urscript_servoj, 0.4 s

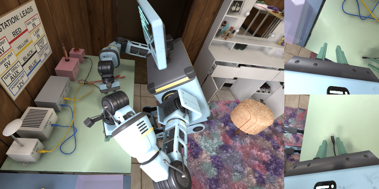R joints 135 5 -86 92 109 -73 -30, 435 129 56, -18 37 -91, 90 44 0, 30. L joints 155 79 -86 123 102 -108 63, 422 393 142, 18 6 -98, 31 -95 0, 30. Torso joints 216. Base. Camera 349 698 729, -10 -69 -72, -99 1 14
servoj([2.3644, 0.0900, -1.4957, 1.6044, 1.9095, -1.2818, -0.5198]) # right
rq_move(185) # right
servoj([2.7134, 1.3751, -1.4934, 2.1467, 1.7830, -1.8892, 1.1010]) # left
rq_move(186) # left
set_torso([0.216])
set_base([0.000, 0.000, 0.0000])

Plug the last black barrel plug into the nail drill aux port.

servoj([2.3379, 0.0794, -1.5093, 1.5975, 1.8873, -1.2698, -0.5347]) # right
servoj([2.7130, 1.3750, -1.4938, 2.1458, 1.7825, -1.8887, 1.1003]) # left
